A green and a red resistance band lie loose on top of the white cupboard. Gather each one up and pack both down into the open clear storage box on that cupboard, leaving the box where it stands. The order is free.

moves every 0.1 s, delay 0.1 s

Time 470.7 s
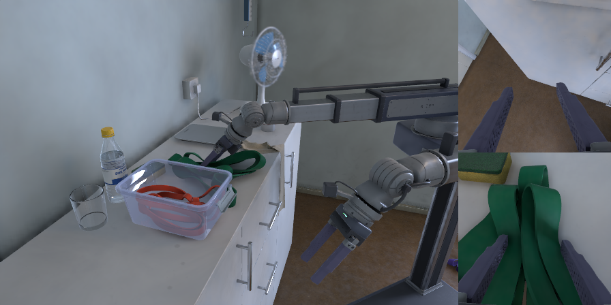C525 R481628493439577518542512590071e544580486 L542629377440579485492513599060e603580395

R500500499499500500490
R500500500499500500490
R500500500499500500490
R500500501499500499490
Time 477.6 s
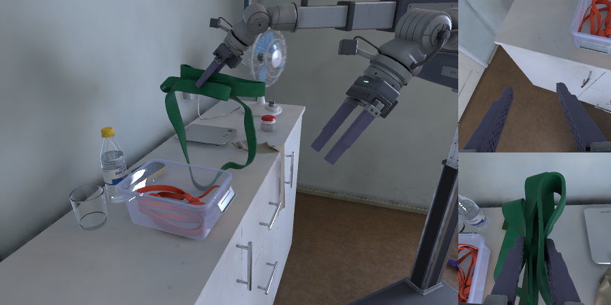C525 R480558493433571519540513591026e547513485 L542563377440579485492513599060e603513395

R498465498510499518500
R498457497513499521500
R497445493516499524500
R497437487517499527500
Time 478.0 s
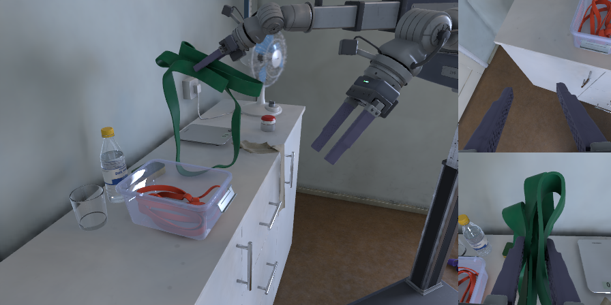C525 R479542491416545529536508593026e556513480 L542563377440579485492513599060e603513395

R498438473514499526500
R500444460511499523500
R500456448507499518500
R499467441505499513500
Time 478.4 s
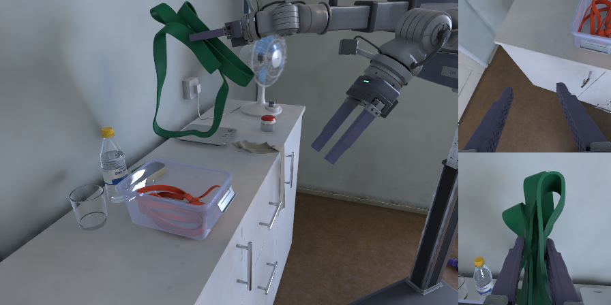C525 R478521476406512532533505594026e560513465 L542563377440579485492513599060e603513395

R497477437503498509500
R494485436501497506500
R487499440498496501500
R479512443495495495500
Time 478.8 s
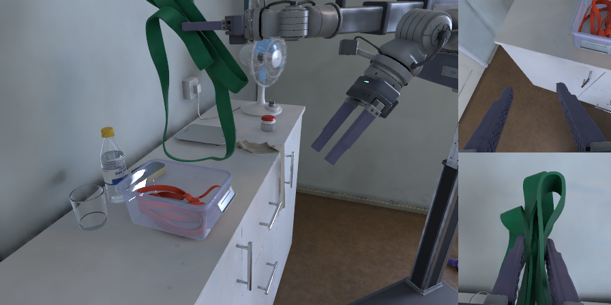C525 R476516450404504529529507595026e557513444 L542563377440579485492513599060e603513395

R474526449490493490500
R474535454485491487500
R482535467479488487500
R491528480474486489500
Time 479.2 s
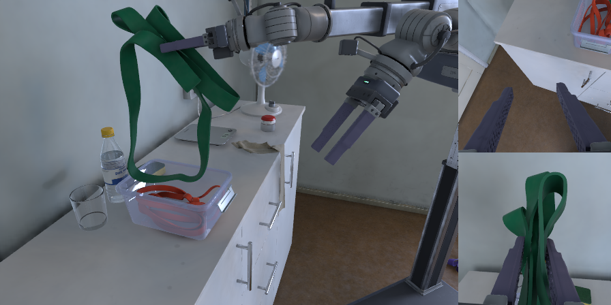C525 R466527432404522518522518596026e549513434 L542563377440579485492513599060e603513395

R497522489470485491500
R499517492469487491500
R499512493469490490500
R499508492470492490500
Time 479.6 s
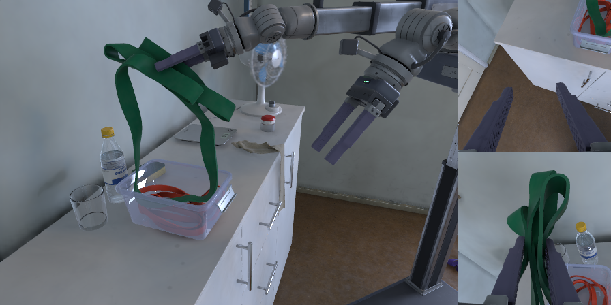C525 R464537427408537484510559580021e544513447 L542563377440579485492513599060e603513395

R498501491469495491490
R498494491468498493490
R498488492469500494490
R498484494472500496500
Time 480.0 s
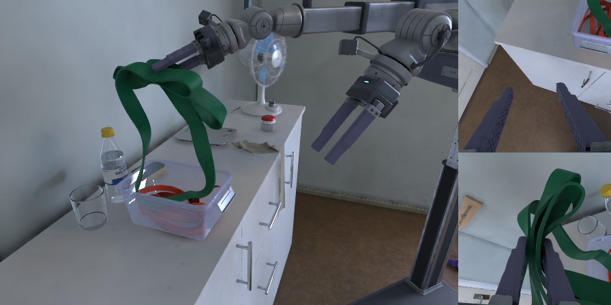C525 R463536423414535464515586550020e540513455 L542563377440579485492513599060e603513395

R499482495475501498500
R499481497478502499500
R500484498482502500500
R500487499486501500500
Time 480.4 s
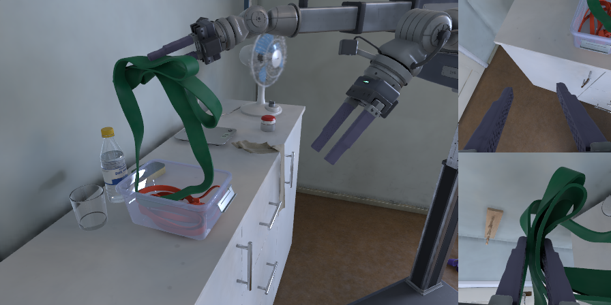C525 R462530422414527457518596524020e539513458 L542563377440579485492513599060e603513395

R501491499
R501494500495501501500
hold
hold
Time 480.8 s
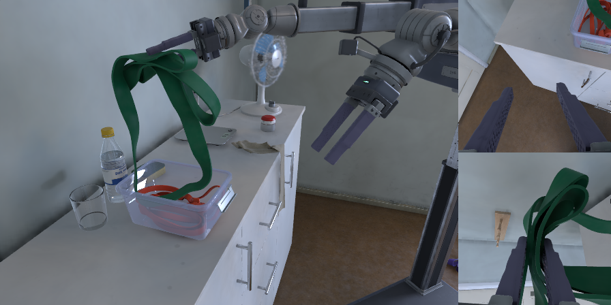C525 R462529422414524456518597519020e539513458 L542563377440579485492513599060e603513395

hold
hold
hold
hold
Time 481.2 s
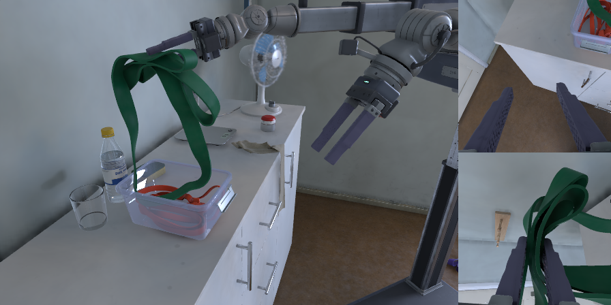C525 R462529422414524456518597519020e539513458 L542563377440579485492513599060e603513395

hold
hold
hold
hold
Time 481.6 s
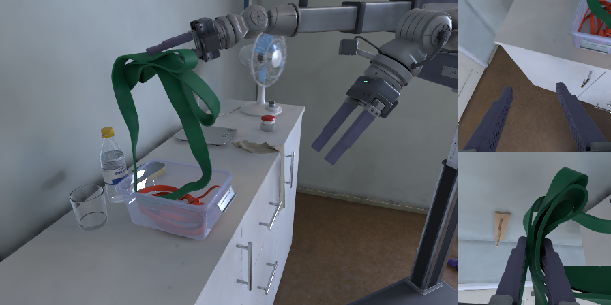C525 R462529422414524456518597519020e539513458 L542563377440579485492513599060e603513395

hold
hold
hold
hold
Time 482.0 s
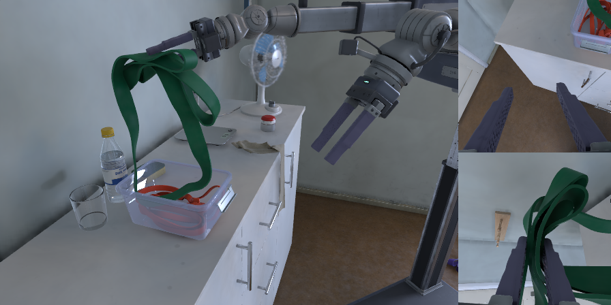C525 R462529422414524456518597519020e539513458 L542563377440579485492513599060e603513395

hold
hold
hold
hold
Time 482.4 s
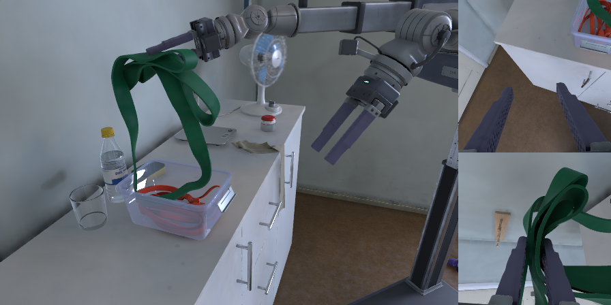C525 R462529422414524456518597519020e539513458 L542563377440579485492513599060e603513395

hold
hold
R502498500 L501500500
R502502500e500506500 L501504500e500506500
R501507500e500511500 L501510500e500511500
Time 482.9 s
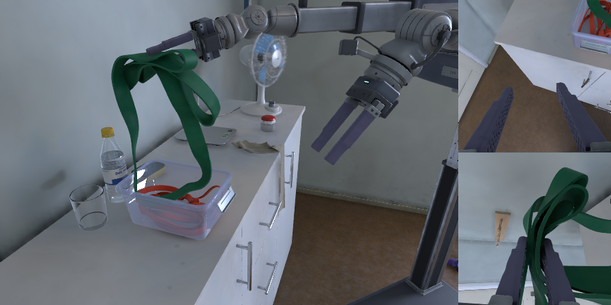C525 R462529422414524456518597519020e539514458 L542563377440579485492513599060e603514395

R501513500e500516500 L501515500e500516500
R501518500496500500500e500521500 L501520500e499521500
R501523500e500523500 L501525500e498523500
R501527500e499524500 L501529501e496524499
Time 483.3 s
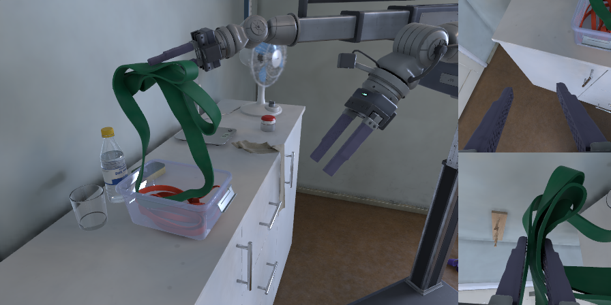C525 R462535421414524455518597518020e539520458 L542569377440579485492513599060e603520395

R501526500e500523499 L501528501e497523499
R502525500e500523499 L501527501e498523500
R502523500e501523499 L502526500e500523500
R501524500497501502500e500523499 L501527500e499523500
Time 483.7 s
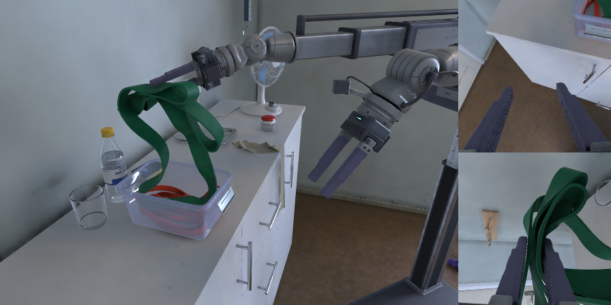C525 R462548421414526455519596519020e539532458 L541581377442580485492513599060e602532395

R501524500e500523500 L501526500e499523500
R501523500e500523500 L501526500e500523500
R501523501e500523501 L501525501e500523500
R501522501e500523501 L501525501e500523500
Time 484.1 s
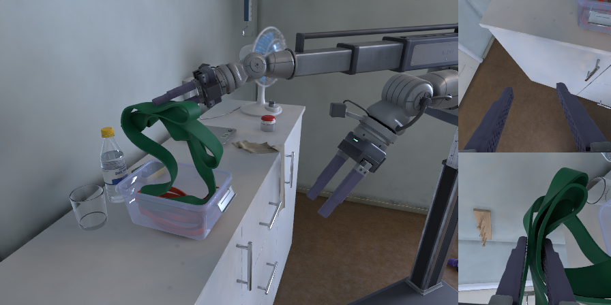C525 R462558421414526456519596519020e539542458 L542592377442580485492513599060e602542394

R501523501e500523501 L501526501e499523500
R501523500e500523501 L501525500e500523500
R501523500e500523500 L501525500e500523500
R501523500e500523500 L501526500e499523499
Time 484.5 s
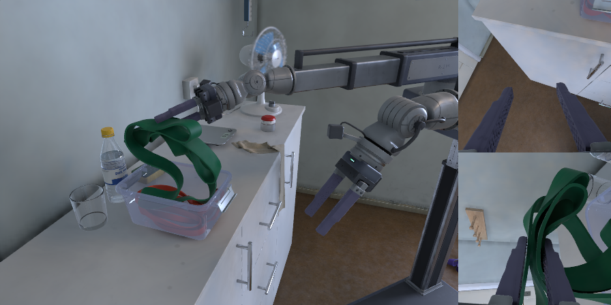C525 R462568421414526456519596519020e539552458 L542601377442580485492513599060e602552395

R501523500e500523501 L501526500e499523500
R501522500e500523501 L501525500e500523500
R501522501e500523501 L501525500e501523500
R501519501e501523501 L501522500e502523500
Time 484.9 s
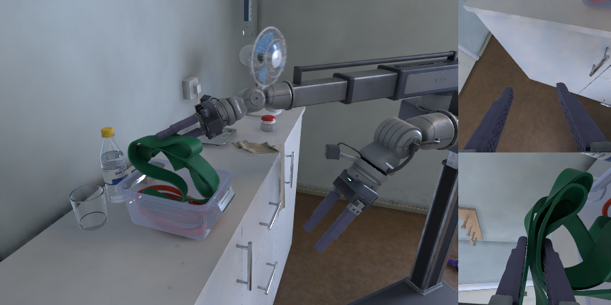C525 R462577421414525456519596519020e539562458 L542611377442580485492513599060e602562395

R501516501e501522501 L501518500e503522501
R501510500e501515501 L501511501e503515501
L501504501
R502497500
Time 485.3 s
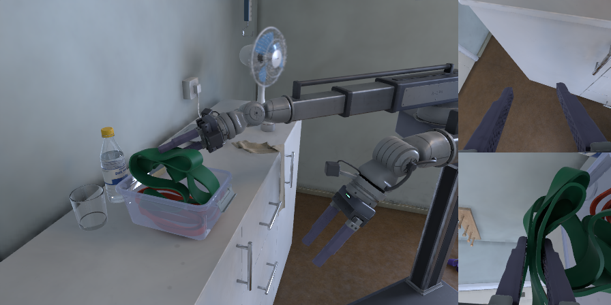C525 R462584421414524456518597518020e539569458 L542618377440579485492513599060e603569395

R502496500
hold
hold
R502501499497500499500
R504506498497500496500
